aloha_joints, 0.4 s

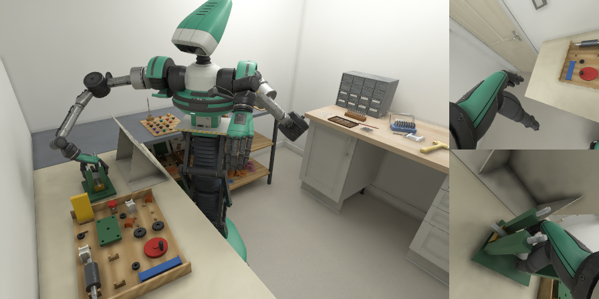R joints 71 79 -105 76 126 -81 -155, 303 -457 926, 15 14 -98, -72 69 -1, 54, tips 15 11 124, 24 81 126, 6 81 125, -10 41 63, -22 39 56. L joints 52 45 -27 114 48 -102 36, 495 226 1234, 0 0 -100, -100 0 0, 96, tips 15 12 123, 21 -106 124, 4 -106 125, -13 -107 122, -28 -104 102. Torso joints 415. Base. Camera 1167 324 1631, -86 -16 -48, -19 98 2
[0.915, 0.781, -0.477, 1.984, 0.832, -1.774, 0.636, 1.00, 0.015, 0.012, 0.123, 0.021, -0.106, 0.124, 0.004, -0.106, 0.125, -0.013, -0.107, 0.122, -0.028, -0.104, 0.102, 1.238, 1.371, -1.837, 1.334, 2.192, -1.412, -2.710, 0.57, 0.015, 0.011, 0.124, 0.024, 0.081, 0.126, 0.006, 0.081, 0.125, -0.010, 0.041, 0.063, -0.022, 0.039, 0.056, 0.415, 0.000, 0.000, 0.000]

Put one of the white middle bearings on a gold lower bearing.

[0.915, 0.782, -0.477, 1.985, 0.833, -1.774, 0.636, 1.00, 0.015, 0.012, 0.123, 0.021, -0.106, 0.124, 0.004, -0.106, 0.125, -0.013, -0.107, 0.122, -0.028, -0.104, 0.102, 1.279, 1.427, -1.799, 1.400, 2.162, -1.469, -2.659, 0.55, 0.015, 0.013, 0.124, 0.024, 0.081, 0.126, 0.006, 0.081, 0.125, -0.010, 0.041, 0.065, -0.021, 0.039, 0.058, 0.415, 0.000, 0.000, 0.000]
